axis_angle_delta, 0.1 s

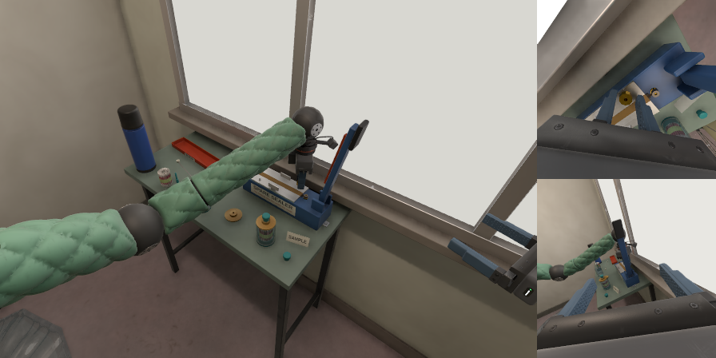R 654 -392 992, 59 80 -7, 80 -59 -5, 110. L 892 -10 802, 0 0 -100, -95 -32 0, 33. Camera 198 -157 1408, 71 26 -65, 36 -93 1

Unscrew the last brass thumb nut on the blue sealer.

right position: 0.1 0.0 0.0; rotation: -0.95 0.25 -0.19 0.1
left position: 0.1 0.1 -0.3; rotation: -0.01 0.01 -1.00 27.9
